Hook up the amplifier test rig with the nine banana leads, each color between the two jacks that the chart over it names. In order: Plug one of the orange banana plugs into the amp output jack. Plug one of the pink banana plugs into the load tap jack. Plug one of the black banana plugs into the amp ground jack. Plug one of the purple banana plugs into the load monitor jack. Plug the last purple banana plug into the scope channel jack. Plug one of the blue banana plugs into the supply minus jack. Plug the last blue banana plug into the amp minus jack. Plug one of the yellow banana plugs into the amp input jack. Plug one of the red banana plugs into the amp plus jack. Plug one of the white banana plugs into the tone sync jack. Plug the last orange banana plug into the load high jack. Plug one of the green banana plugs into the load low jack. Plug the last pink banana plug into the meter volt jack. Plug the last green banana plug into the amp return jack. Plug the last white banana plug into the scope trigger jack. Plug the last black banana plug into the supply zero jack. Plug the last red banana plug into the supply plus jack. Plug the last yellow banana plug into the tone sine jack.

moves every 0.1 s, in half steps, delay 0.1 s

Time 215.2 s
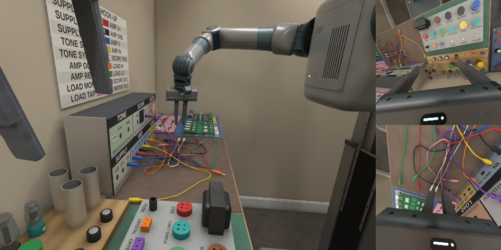C516 R494565476497595530400500491021e533464523 L466515310500594533484533407128e543442251

R522536554502530501500
R514520533502518501500
R508510517500510500500
hold
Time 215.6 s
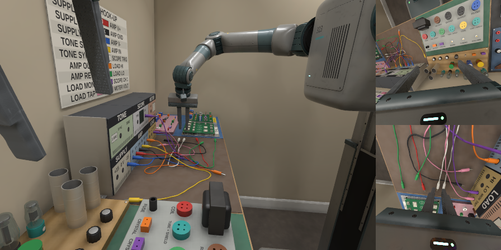C516 R498572486503595531401500512021e538469529 L466515310500594533484532407128e543442251

R503500503500502500500
hold
R502498501
hold
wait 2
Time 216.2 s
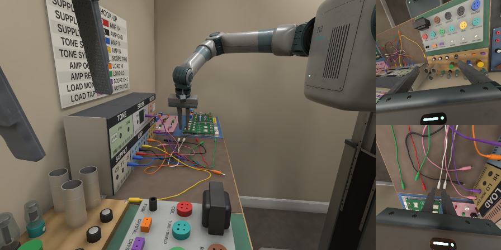C516 R498573487504595531401500514021e538469529 L466515310500594533484532407128e543442251

hold
R502500499
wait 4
R502518507500500500496
R501540513
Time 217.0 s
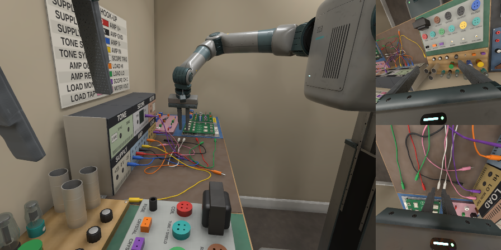C516 R498573487504595531401500514021e538470529 L466515310500594533484532407128e543442251

R501562519500502500500
R500572521
R502566517
R503554513
